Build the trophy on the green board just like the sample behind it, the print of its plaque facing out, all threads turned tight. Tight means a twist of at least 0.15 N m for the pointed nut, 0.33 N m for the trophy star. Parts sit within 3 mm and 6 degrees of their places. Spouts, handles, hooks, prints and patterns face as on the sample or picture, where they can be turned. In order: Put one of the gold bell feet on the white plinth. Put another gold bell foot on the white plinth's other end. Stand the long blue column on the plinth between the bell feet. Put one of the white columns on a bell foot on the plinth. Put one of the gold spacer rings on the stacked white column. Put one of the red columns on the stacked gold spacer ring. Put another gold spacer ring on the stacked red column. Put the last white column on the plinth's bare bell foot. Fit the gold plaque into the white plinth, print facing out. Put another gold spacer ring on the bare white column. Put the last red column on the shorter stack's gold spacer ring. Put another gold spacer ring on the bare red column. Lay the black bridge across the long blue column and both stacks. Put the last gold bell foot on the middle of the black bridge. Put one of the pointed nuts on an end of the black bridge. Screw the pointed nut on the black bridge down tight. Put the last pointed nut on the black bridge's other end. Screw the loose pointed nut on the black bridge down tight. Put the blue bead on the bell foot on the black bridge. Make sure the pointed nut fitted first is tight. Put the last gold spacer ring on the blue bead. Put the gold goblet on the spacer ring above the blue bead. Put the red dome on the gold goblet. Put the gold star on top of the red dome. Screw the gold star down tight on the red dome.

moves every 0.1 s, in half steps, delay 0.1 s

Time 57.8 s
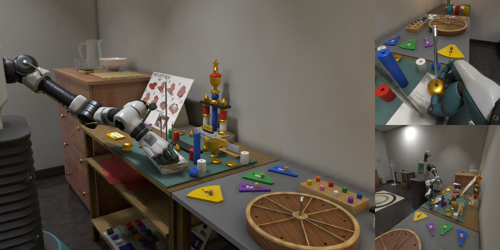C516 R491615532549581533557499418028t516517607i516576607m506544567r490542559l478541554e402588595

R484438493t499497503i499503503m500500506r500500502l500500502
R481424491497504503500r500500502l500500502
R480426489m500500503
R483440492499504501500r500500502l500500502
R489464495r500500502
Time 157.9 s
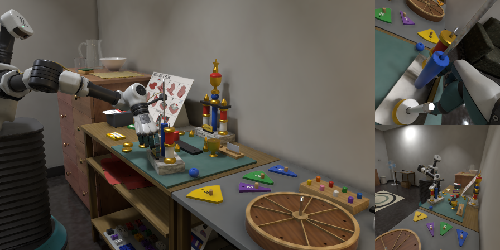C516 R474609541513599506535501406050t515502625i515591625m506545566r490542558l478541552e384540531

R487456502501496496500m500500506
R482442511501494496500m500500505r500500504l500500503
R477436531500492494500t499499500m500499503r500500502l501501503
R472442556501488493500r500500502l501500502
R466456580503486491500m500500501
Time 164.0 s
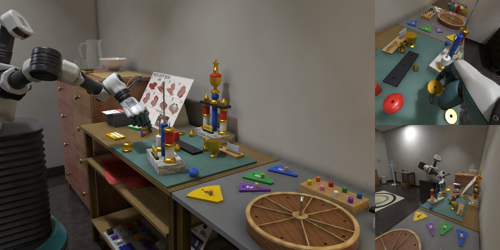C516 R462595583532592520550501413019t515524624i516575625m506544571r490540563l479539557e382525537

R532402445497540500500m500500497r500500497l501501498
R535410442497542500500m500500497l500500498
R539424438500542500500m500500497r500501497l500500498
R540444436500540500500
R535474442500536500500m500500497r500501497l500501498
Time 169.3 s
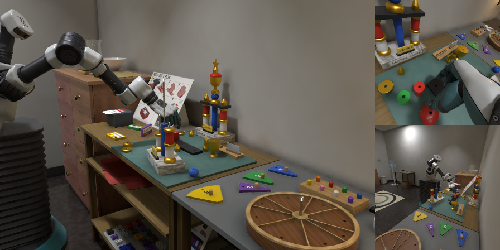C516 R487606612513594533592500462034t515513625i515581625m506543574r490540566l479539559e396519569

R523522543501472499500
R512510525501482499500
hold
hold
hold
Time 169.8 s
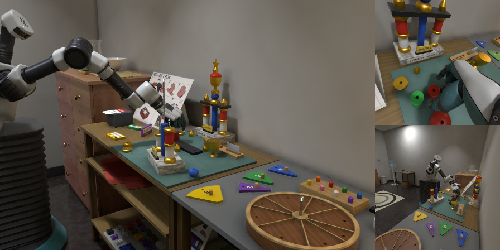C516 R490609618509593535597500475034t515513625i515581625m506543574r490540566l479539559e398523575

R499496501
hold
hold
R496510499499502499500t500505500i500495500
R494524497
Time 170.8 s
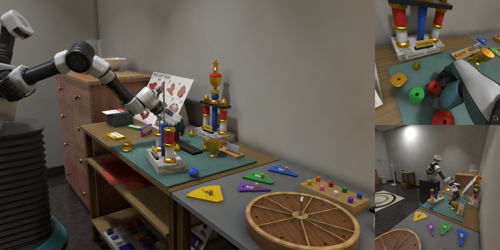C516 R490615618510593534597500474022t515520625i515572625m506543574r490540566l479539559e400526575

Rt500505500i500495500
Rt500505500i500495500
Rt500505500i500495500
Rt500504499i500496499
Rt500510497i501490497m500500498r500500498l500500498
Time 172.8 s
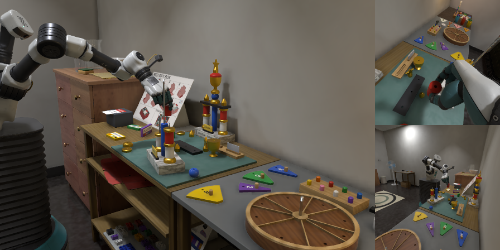C516 R482574578530593520554500416015t516526624i516567625m507545563r490542557l478541551e383511551

R479448429497544500500
R478458430499542499500
R477476437500540500500
R478494447500536500500
R483502465497526500500
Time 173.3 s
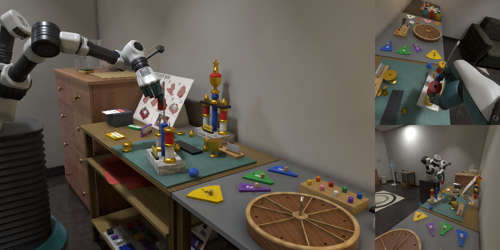C516 R478567562535593509523500403015t516526624i516567625m507545563r489542556l478542551e380510548

R490502485
hold
R497496500500500500500
hold
R497498500
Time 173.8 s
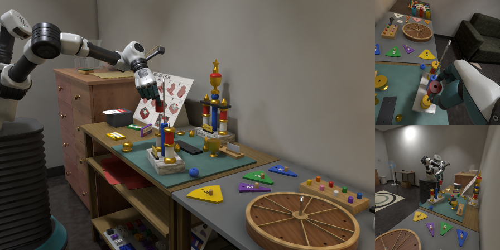C516 R477568560535594506517499402015t516526624i516567625m507545563r489542556l478542551e381511547

R497506500
R496516499
R496532499
R496546502
R497566500
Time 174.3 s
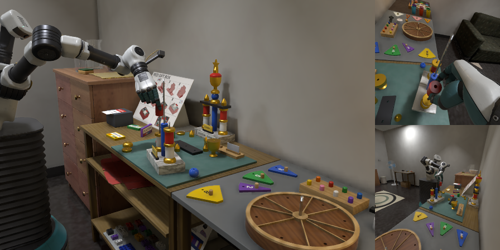C516 R477574560535594506518499402015t516526624i516567625m507545563r489542556l478542551e382514546

R497576500
R497568500
R497546500
R496520502
hold
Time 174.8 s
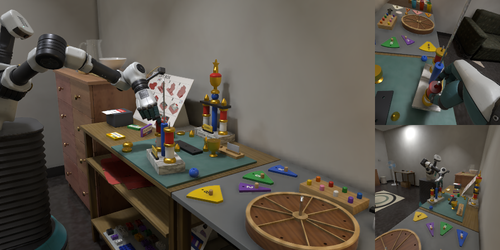C516 R477589560535594506518499402015t515526624i516567625m507545563r489542556l478542551e385520544

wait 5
R497494500
hold
hold
hold
R496498499t501509498i501491498
Rt501500500i500499500
R497496500t500498500i500502500
R493494502t499496500i500504500
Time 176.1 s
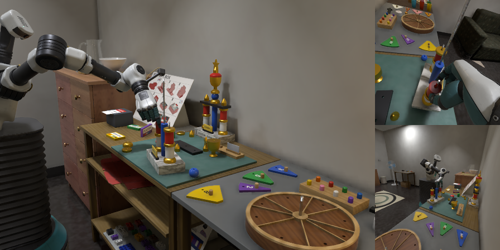C516 R477589560535594506518500402017t516524625i516568625m507545563r489542556l478542551e385521544

R468506503500496503500t499490500i500511500m500499503r500499502l500499501
R439522509499492504500t500485500i500516500m500499507r501497503l500500503
R419542523499486507500t500488500i500512500m500499508r500498506l500499504
R415554538497484509500t500494500m500499507r500499504l501497504
R415562550498482511500m500500505r500500503l501498505
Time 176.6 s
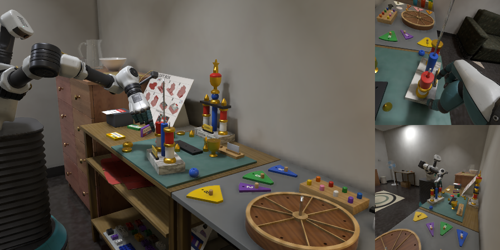C516 R465595563531595507524500403038t515510625i516583626m507543570r490540560l478541554e382533532

R418560555498482511500i499500500r500500502
R421562558496482510500r500500502
R421562558496482510500r500500502l501500502
R431554550497484509500r500500502
R443542540499488507500r500500502
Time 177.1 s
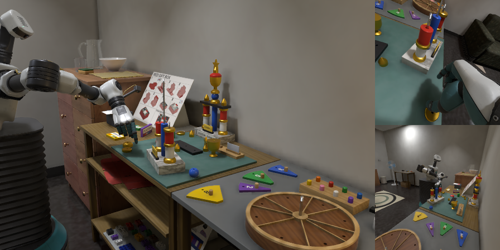C516 R446611576522597508538499408039t515509625i515584625m507544574r490540564l479539559e383538531

R467524524500492506500
R485508510
hold
R497496500500500500500
Rm500500501
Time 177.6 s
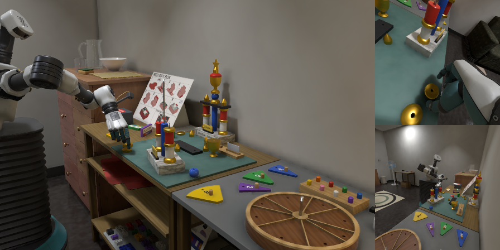C516 R440615580519598509543500410039t515509625i515584625m507544574r490540566l479539560e384537533

R499502501t500504500i500495500
R499516501
R497526500i500495500
R497526500t500503500i500495500
R497516500t500503500i500495500
R497506500t500504500i500495500
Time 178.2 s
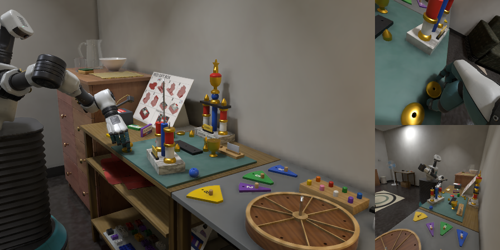C516 R440621580519598509543500410031t515514625i515577626m507544574r490540566l479539560e386536536

Rt500504500i500494500
Rt500505500i500494500
Ri500494500
Rt500506500i500494500
Ri500494500
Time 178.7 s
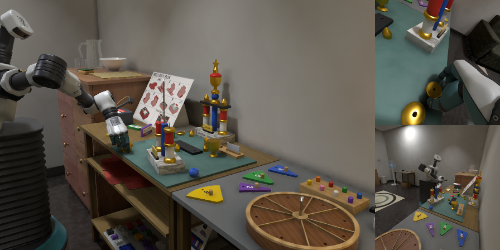C516 R440621581519598509543500410026t515516625i515570626m507544574r490540566l479539560e386536536

Rt500502499i500497499
Rt500508499i501492498m500500499l500500499
R497496500t500514497i502486496m500500497r500500497l500500497
R501470499t501519496i503483495
R510440493m500500497r500500497
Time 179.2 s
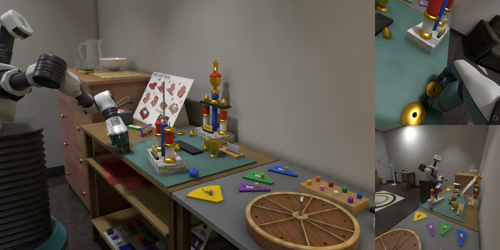C516 R440620580519598509543500410022t515518624i515567625m507544572r490540563l479539558e386536535

R526412484t501512498i502488497m500500497r500500497l501501497
R543400474500498500500t500507499i500492498m500500497
R555396467500496500500m500500497r500500497
R560396465500494500500m500500497r500501497l500500498
R560398465m500500497
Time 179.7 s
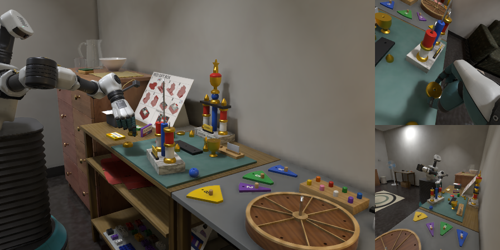C516 R451598574518598510545501411023t515517624i515567625m507544568r490540559l479540554e380536529

R560398465499496499500
R561398464499496499500m500501498r500501499l500501499
R565404462500494497500
R568418459
R568440459500496500500
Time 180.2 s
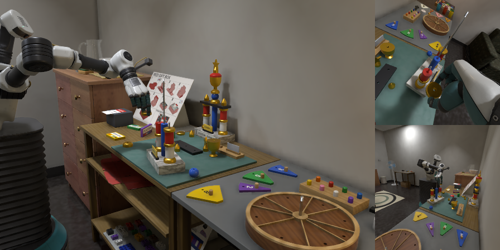C516 R467575565518598510548500412024t515517624i515567625m507545565r490541558l478541553e378519536

R561472464499496499500t501510499i502491498m500500499r499501499l500501499
R549498471499496499500t501512499i502489498
R525510482t501514498i502488497m500500499
Rt500512498i501489497m500500499r500501499l500500499
Rt501508499i501492498
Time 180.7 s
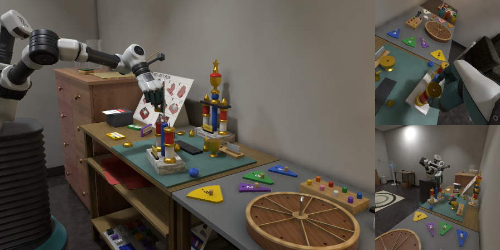C516 R478573559517598510550500414023t515518624i515568625m507545564r490542557l478542552e381516542

hold
Rm500500501r500500501l501500501
Rt500508499
hold
R496498502
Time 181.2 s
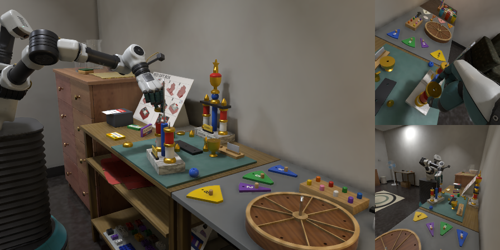C516 R478573559518598510550500413024t516517624i515568625m507545564r490543557l478542552e381516541

R496498502
hold
hold
R497506500
R497516497499500501500
R497530497
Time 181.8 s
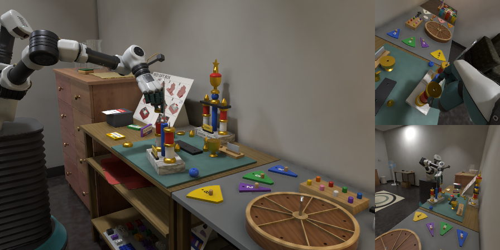C516 R478575559517598510550500413024t516517624i515568625m507545564r490543557l478542552e381517541

R497536500
R496536502
R496530502
R496518499
R497506500
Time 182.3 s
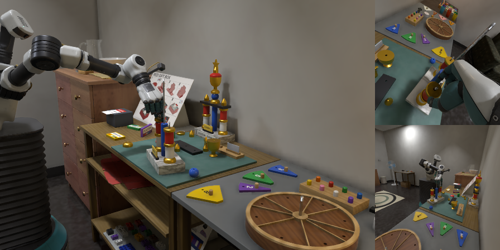C516 R478584559517598510550500413024t516517624i515568625m507545564r490543557l478542552e383522540

hold
hold
hold
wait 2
R496494499
hold
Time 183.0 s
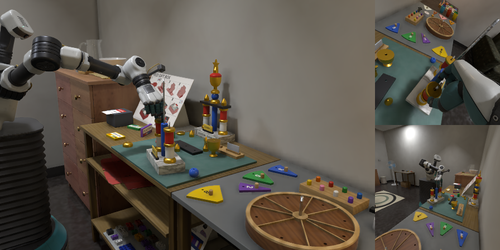C516 R478584559517598510550500413024t516517624i515568625m507545564r490543557l478542552e383522540

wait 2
Rt500506499i501494499
R497498500t500502500i500498500
Rt500499500i500501500
R497494500t500497500i500503500
Rt500495500i500505500
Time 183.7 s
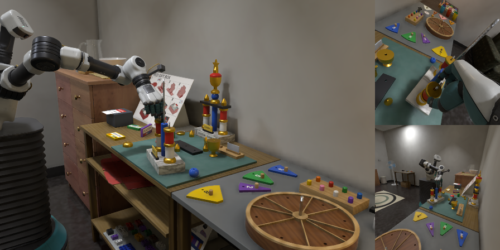C516 R478584559517598510550500413025t516516625i515569626m507545564r490543557l478542552e383522540

R497490500500498500500t500489500i500515500m500499504r500500502l500499502
R502486504496490504500t500494500i500512500m499500506r500497504l501497503
R506480508495480509500t500499500m499500506r500497504l500499503
R509480517491472513500m500500506r500499503
R511484521489466515500m500499504r500500502l500500502
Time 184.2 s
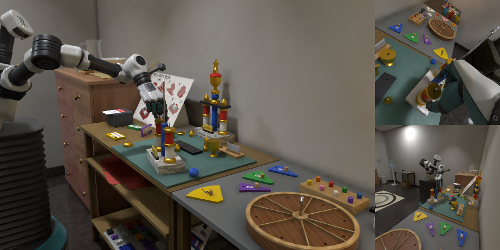C516 R479582560512599508557500418039t515509625i515583626m506544570r490540561l478540555e383518543

R511492527486464515500r500500502
R511498529486464515500m500500501r500500502l500500502
R512506534485464513500r500500502l500500502
R514510535483464512500r500500502
R514516535485464510500r500500502
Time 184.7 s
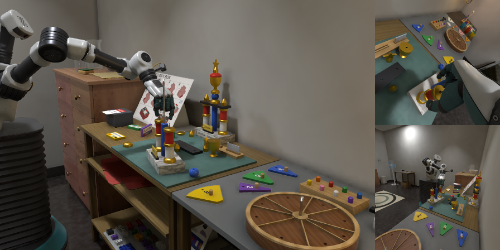C516 R482582566499600498579500439038t515510625i515583626m506544574r490540564l478540558e387513555

R514518535483464509500l501500501
R514522535483464509500
R513524536482464508500
R511526535483464506500
R511528532482464505500
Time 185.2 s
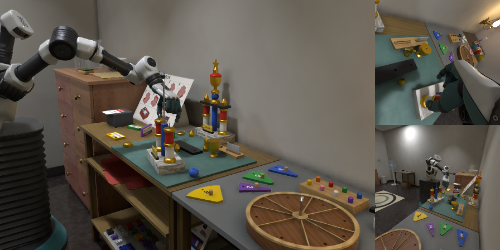C516 R486588574493598482594500466038t515510625i515583626m506544574r490540566l479540559e391514565

R511530532482464502500
R511530532482464502500
R510530531482462502500
R508530529483462501500
R508534529482464499500
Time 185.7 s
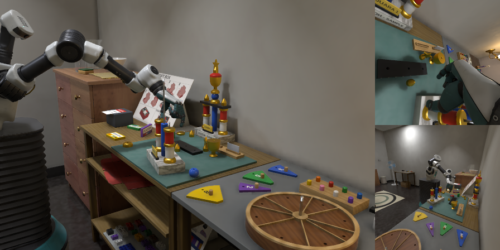C516 R489596581499594465600500496038t515510625i515583626m506544574r490540566l479540559e395517571

R507532531483464498500
R508534532483464498500
R508532532483464495500
R511534532481464494500
R512536531483464492500
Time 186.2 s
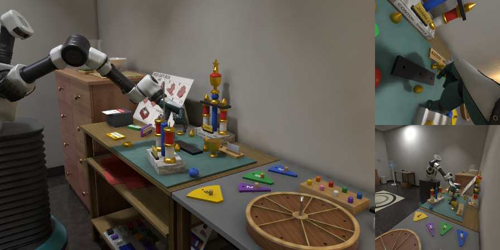C516 R493605589513587452596500527038t515510625i515583626m506544574r490540566l479540559e398522574

R514538529483462492500
R515538528483464492500
R515532522486468492500
R512528517488474492500
R507514507494486495500
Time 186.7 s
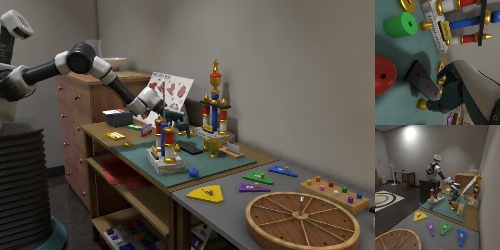C516 R498614595533578447584501554038t515510625i515583626m506544574r490540566l479540559e401530576

hold
hold
hold
R496510499500498500500
R497524497
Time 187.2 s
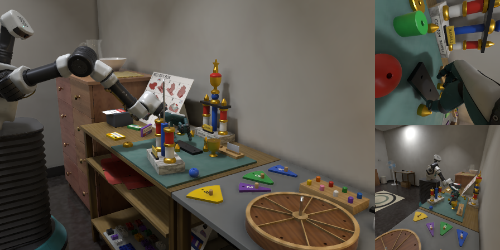C516 R499616596537577447582500557038t515510625i515583626m506544574r490540566l479540559e402531576

R497530497
R497520500
R496508502
hold
Ri500499500
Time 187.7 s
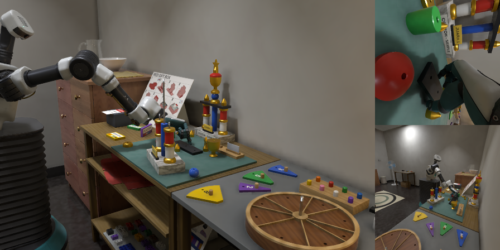C516 R499622596537577447582500558038t515510625i515583626m506544574r490540566l479540559e403534576

Rt500505500i500495500m500500499r500500499
Rt500501500i500500499m500500501r500500501
Rt500504500i500496500
R499498499t500504500i500495500m500500501
Ri500495500r500500499l500499500
Rt500504500i500495500r500500499
